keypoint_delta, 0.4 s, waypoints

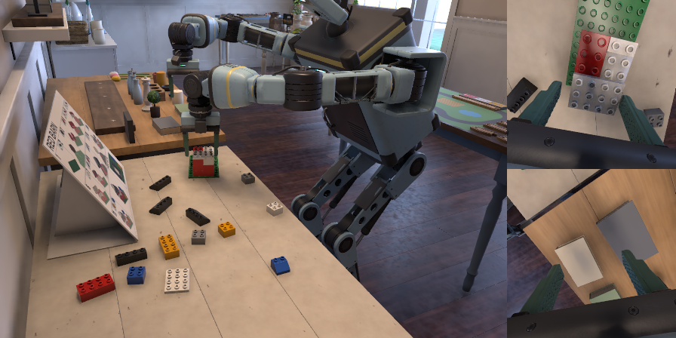R -239 382 1388, 0 100 -1, -99 0 -11, 77. L -146 481 1096, -1 100 0, 99 1 11, 77. Base. Camera 561, 1 44 90, 100 -3 0

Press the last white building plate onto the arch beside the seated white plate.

R500500500 L533463461499500487498500513 B500500500
